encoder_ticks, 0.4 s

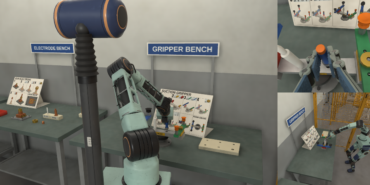R joints -33 48 -49 109 127 32 73, 707 -36 1002, 76 0 -66, 0 -100 0, 16. Torso joints 404. Base. Camera -766 -162 1581, 95 19 -25, 19 -98 -3
1671,2589,1486,3290,3494,2413,2878,16,404,0,0,2048

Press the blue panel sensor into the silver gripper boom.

1666,2604,1485,3300,3524,2425,2858,0,404,0,0,2048
